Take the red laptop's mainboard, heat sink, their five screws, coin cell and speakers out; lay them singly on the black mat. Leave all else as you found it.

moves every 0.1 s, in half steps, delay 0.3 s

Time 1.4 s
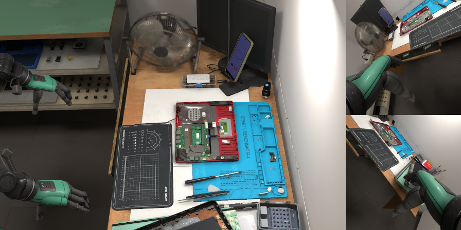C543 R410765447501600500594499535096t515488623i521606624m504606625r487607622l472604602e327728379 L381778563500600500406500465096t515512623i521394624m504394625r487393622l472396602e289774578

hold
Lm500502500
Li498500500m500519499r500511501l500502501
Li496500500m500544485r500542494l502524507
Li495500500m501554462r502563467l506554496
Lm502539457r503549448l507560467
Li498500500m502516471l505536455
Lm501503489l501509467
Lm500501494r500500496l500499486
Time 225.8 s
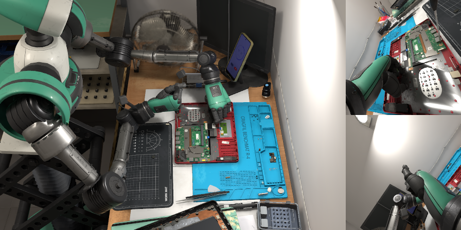C543 R490759568546465582584487447000t554600577i523546556m506544553r487542547l471540544e436770462 L517810571501600498473502596001t518465607i518441607m506457574r490460566l478461560e435769624

R492502501500468500500r500501500 Li499499502
R492500501500468500500r500501501l500500501
R492500501500468500500i500502498m500502499r500502497l500501497
R492500499500468500500i500501500m500501500r500501501l500500501
R492502499500468500500
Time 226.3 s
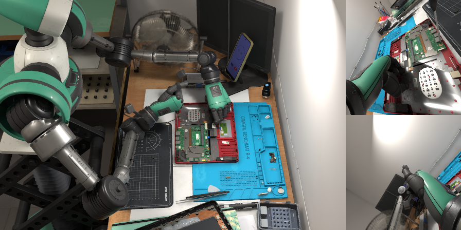C543 R487759569525465590594487469000t554600577i523546557m506544553r487542548l471540546e438765455 L517810571501600498473502596001t518465607i518441608m506457574r490460566l478461560e435769624

R492502497500468500500i500502499m500502499r500502498l500501498
R494502499500472500500
R496502498500478500500
R498500498500486500500
hold
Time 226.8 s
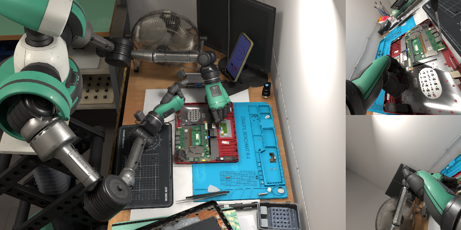C543 R483759569496465593599488499000t554600577i523547557m506544553r488542548l471540545e442756449 L517810571501600498473502596001t518465607i518441608m506457574r490460566l478461560e435769624

R502500500
hold
hold
hold
hold
hold
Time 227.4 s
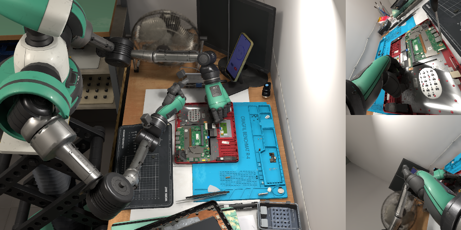C543 R482759568489465593599488508000t554600577i523546556m506544553r488542546l471540544e443754448 L517810571501600498473502596001t518465607i518441608m506457574r490460566l478461560e435769624

hold
R502498500 Li500499501
hold
R502498500
R500498500
hold
R502496500 Li499499501
R502496500
R502496500
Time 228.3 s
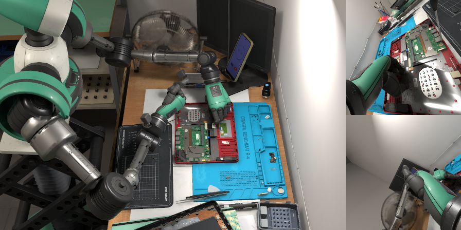C543 R482758568489465593599488508000t554600577i523546556m506544553r488542546l471540544e443754448 L517810571501600498473502596001t518465607i518441608m506457574r490460566l478461560e435769624

R500496500
R502494502
R502494502
hold
hold
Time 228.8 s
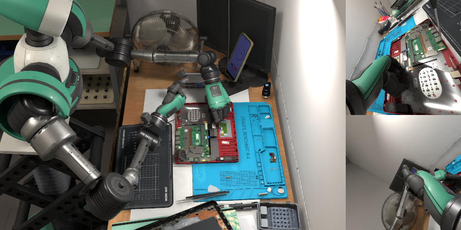C543 R482757568489465593599488507000t554600577i523546556m506544553r488542546l471540544e443754448 L517810571501600498473502596001t518465607i518441608m506457574r490460566l478461560e435769624

hold
R500502500
R500504500
R502506500
R502504500
hold
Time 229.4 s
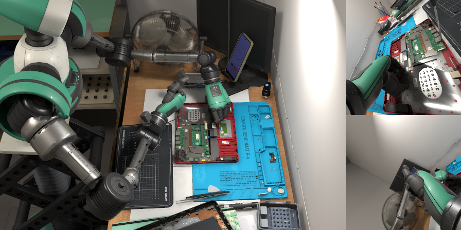C543 R482757568489465593599488507000t554600577i523546556m506544553r488542546l471540544e443754448 L517810571501600498473502596001t518465607i518441608m506457574r490460566l478461560e435769624

hold
R504504502500496500500
R506506503500494500500
R506506503500492498500
R502504502498492500500
R500506500498494500500i500501500m500501500r500501502l500500502
